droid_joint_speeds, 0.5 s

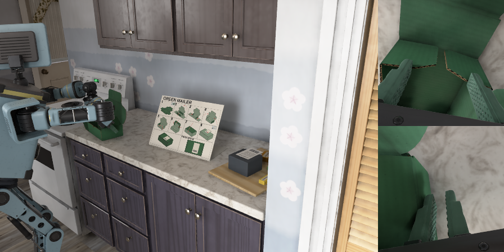R joints 114 31 -103 114 -129 75 -88, 533 -95 60, 57 4 -82, 0 -100 -5, 14. L joints 96 37 -68 94 -95 91 -35, 532 156 79, 2 -23 -97, 100 2 2, 72. Torso joints 445. Base. Camera -259 -1856 765, 57 74 -35, 78 -62 -3

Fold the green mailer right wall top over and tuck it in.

[-0.23, 0.52, 0.28, -0.09, 0.61, -0.96, -0.45, 0.61, 0.00, 0.00, 0.00, 0.00, 0.00, 0.00, 0.00, 0.32, -0.001, 0.000, 0.000, 0.000]
